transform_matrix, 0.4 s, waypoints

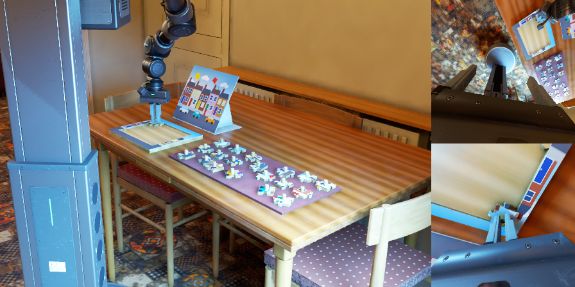R 546 -171 807, 0 -1 -100, 22 98 -1, 10. L 316 27 1257, 0 0 -100, 0 -100 0, 110. Base. Camera -1392 -494 1420, 94 4 -34, 5 -100 1
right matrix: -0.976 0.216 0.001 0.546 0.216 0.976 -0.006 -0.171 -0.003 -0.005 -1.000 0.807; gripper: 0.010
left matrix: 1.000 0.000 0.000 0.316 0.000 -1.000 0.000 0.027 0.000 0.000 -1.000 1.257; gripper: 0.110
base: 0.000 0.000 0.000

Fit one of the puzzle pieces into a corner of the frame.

right matrix: -0.977 0.214 0.002 0.546 0.214 0.977 -0.006 -0.171 -0.004 -0.005 -1.000 0.807; gripper: 0.022
left matrix: 1.000 0.000 0.000 0.317 0.000 -1.000 0.000 0.028 0.000 0.000 -1.000 1.257
base: 0.000 0.000 0.001
